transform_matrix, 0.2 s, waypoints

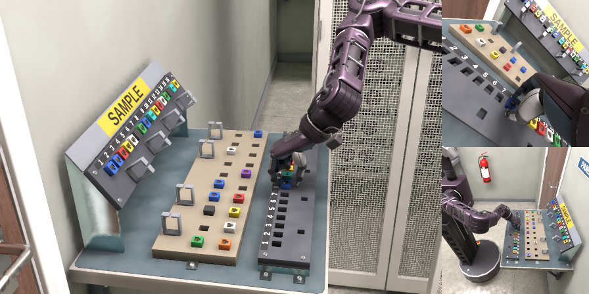R 473 -91 40, 0 0 -100, 100 3 0, 14, tips 13 21 104, 13 58 106, 5 38 53, -8 35 47, -18 35 43. Base. Camera 380 789 597, 22 -85 -47, -97 -23 -5
matrix: -0.033 0.999 0.002 0.473 0.999 0.033 0.003 -0.091 0.002 0.002 -1.000 0.040; gripper: 0.014; thumb: 0.013 0.021 0.104; index: 0.013 0.058 0.106; middle: 0.005 0.038 0.053; ring: -0.008 0.035 0.047; little: -0.018 0.035 0.043
base: 0.000 0.000 0.000

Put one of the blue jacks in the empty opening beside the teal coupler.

matrix: -0.030 1.000 0.000 0.478 1.000 0.030 0.003 -0.091 0.003 0.000 -1.000 0.049; gripper: 0.019; thumb: 0.013 0.018 0.104; index: 0.013 0.062 0.106; middle: 0.005 0.036 0.059; ring: -0.008 0.034 0.050; little: -0.018 0.033 0.048
